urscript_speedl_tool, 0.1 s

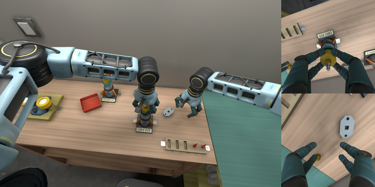R 229 576 345, 0 100 0, -63 0 77, 57, tips 19 -37 131, 19 37 131, -19 36 131, -19 -37 131. L 22 494 300, 1 100 2, -93 0 38, 14, tips 19 15 130, 19 -15 130, -19 -16 130, -19 17 130. Base. Camera 1482, 0 79 61, 100 0 0

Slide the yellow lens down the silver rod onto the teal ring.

speedl(in_tool([0.000, 0.000, 0.000, 0.00, 0.00, 0.00]), a=5) # right
rq_move(124) # right
set_thumb([0.000, 0.000, 0.000]) # right
set_index([0.000, 0.000, 0.000]) # right
set_middle([0.000, 0.000, 0.000]) # right
set_ring([0.000, 0.000, 0.000]) # right
speedl(in_tool([0.000, 0.000, 0.000, 0.00, 0.00, 0.00]), a=5) # left
rq_move(254) # left
set_thumb([0.006, 0.042, 0.010]) # left
set_index([-0.010, -0.077, 0.033]) # left
set_middle([-0.010, -0.070, 0.030]) # left
set_ring([-0.010, 0.081, 0.040]) # left
set_base([0.000, 0.000, 0.00])
